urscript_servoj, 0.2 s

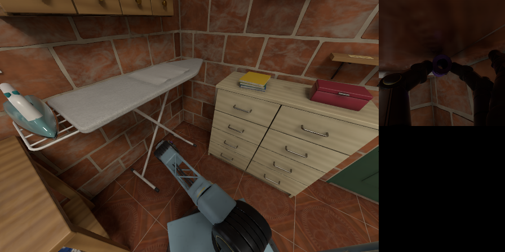R joints -25 97 -24 50 87 -11 -118, 1035 141 40, 71 -19 -67, 39 91 16, 29, tips 0 -28 176, 30 94 176, 0 24 177, -30 94 177. Torso joints 14. Base. Head -15 41. Camera 22 181 1175, 73 -20 -65, -27 -96 0
servoj([-0.4302, 1.6844, -0.4163, 0.8674, 1.5241, -0.1863, -2.0676])
rq_move(207)
set_thumb([0.000, -0.028, 0.176])
set_index([0.030, 0.094, 0.176])
set_middle([0.000, 0.024, 0.177])
set_ring([-0.030, 0.094, 0.177])
set_torso([0.014])
set_base([0.000, 0.000, 0.0000])
set_head([-0.2685, 0.7084])

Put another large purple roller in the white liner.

servoj([-0.4532, 1.6614, -0.4405, 0.9153, 1.4625, -0.1754, -1.9783])
rq_move(232)
set_thumb([0.000, -0.022, 0.174])
set_index([0.030, 0.093, 0.177])
set_middle([0.000, 0.015, 0.175])
set_base([0.000, 0.000, -0.0003])
